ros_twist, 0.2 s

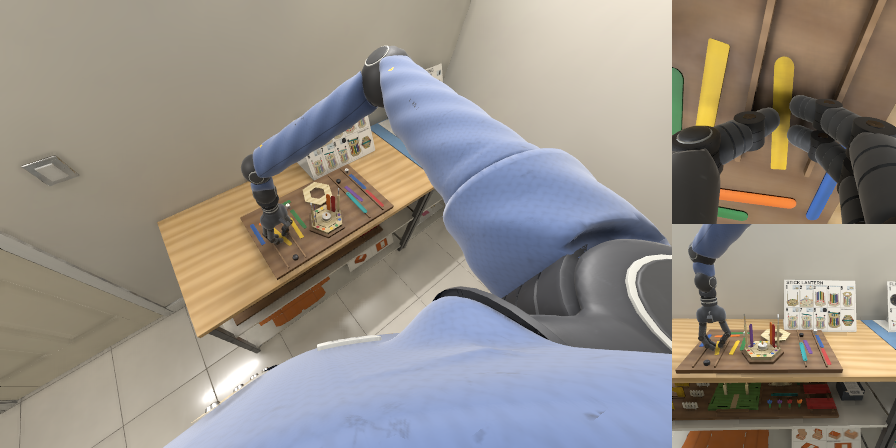R 700 13 43, -1 0 -100, -47 88 0, 8, tips 0 -16 177, 15 15 178, -15 14 178. Base. Head -20 55. Camera 126 -28 888, 53 -19 -82, -34 -94 0

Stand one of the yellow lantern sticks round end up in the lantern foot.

twist: {linear: {x: 0.000, y: 0.000, z: 0.000}, angular: {x: 0.00, y: 0.00, z: 0.00}}
gripper: {position: 0.000}
thumb: {thumb_x: 0.000, thumb_y: 0.021, thumb_z: -0.002}
index: {index_x: 0.000, index_y: -0.015, index_z: 0.000}
middle: {middle_x: 0.000, middle_y: -0.015, middle_z: -0.005}
cmd_vel: {linear: {x: 0.000, y: 0.000}, angular: {z: 0.00}}
head: {pan: 0.00, tilt: 0.00}
